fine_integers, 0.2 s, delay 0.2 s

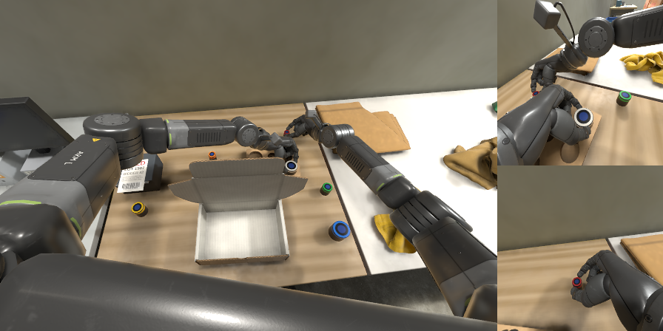R 630 -63 833, 7 66 -74, 99 -11 0, 12, tips 15 28 124, 15 67 125, 6 43 74, -10 40 66, -21 39 59. L 471 -75 849, -33 -43 -84, -81 59 1, 24, tips 14 -20 124, 15 -72 125, 6 -45 63, -10 -43 56, -22 -42 50. Base. Head 8 57. Camera 65 10 1448, 54 8 -84, 14 -99 0
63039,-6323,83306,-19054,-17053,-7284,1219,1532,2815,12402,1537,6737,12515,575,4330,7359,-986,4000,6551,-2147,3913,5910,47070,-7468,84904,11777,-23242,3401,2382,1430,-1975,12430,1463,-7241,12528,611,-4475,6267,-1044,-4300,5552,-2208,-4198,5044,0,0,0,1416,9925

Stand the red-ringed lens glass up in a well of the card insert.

63032,-6177,83028,-19079,-17060,-7282,833,1534,3218,12326,1543,6262,12429,595,4317,7315,-985,3994,6518,-2061,3908,5878,47055,-7493,84494,11781,-23243,3405,879,1609,-3164,12225,1609,-6078,12317,613,-4480,6265,-1067,-4329,5543,-2135,-4114,5097,-9,-7,0,1443,9906
